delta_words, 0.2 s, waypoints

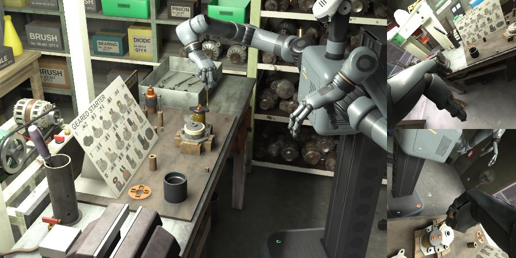R 50 797 1744, 2 100 -4, 57 -4 -82, 5, tips 17 36 123, 24 57 125, 6 59 124, -14 43 56. L 330 672 1193, 0 100 -1, 100 0 8, 96, tips 17 13 122, 29 -106 123, 6 -107 125, -18 -107 121. Base. Camera 1848, 0 49 87, 100 1 0

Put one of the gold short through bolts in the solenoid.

R right 2 down 9 tipaway 0 close 5t502515495i499492497m500493497r500500500 L right 0
